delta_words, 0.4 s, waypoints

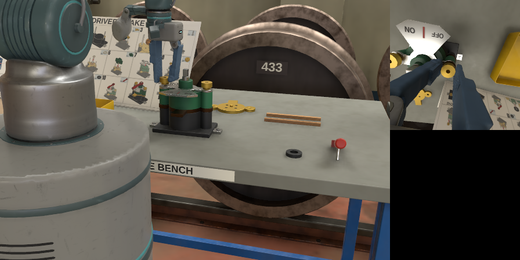R -92 260 1154, 0 100 1, -93 -1 38, 28. Camera 1251, 0 33 94, 100 -1 0

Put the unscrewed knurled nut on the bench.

R right 3 near 11 ccw 56 tipright 1 close 12
